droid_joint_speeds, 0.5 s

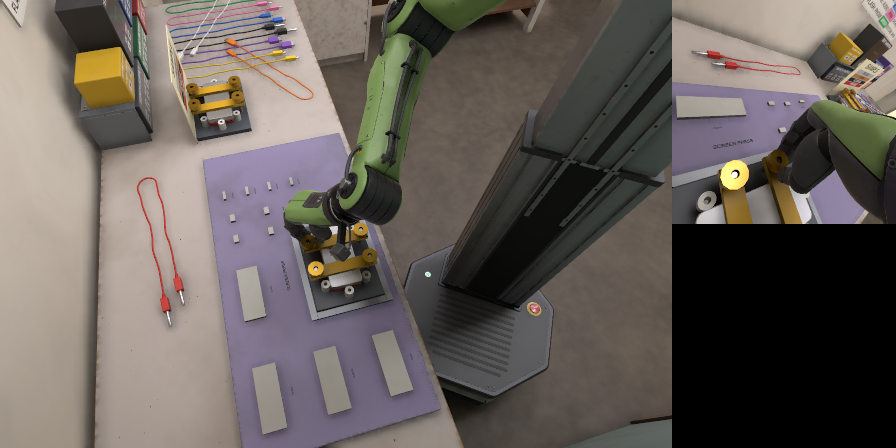R joints -22 37 101 -90 111, 261 -462 69, -1 1 -100, -17 -99 -1, 11, tips 8 33 122, 19 62 125, 7 57 123, -10 44 55. Torso joints 922. Base. Camera 581 -295 728, -48 -17 -86, -34 94 1

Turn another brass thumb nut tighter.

[0.01, 0.00, -0.02, 0.01, -0.01, 1.00, 0.000, 0.000, 0.000, -0.001, -0.007, -0.004, 0.001, 0.015, 0.010, 0.000, 0.000, 0.000, 0.000, 0.000, 0.000, 0.000]
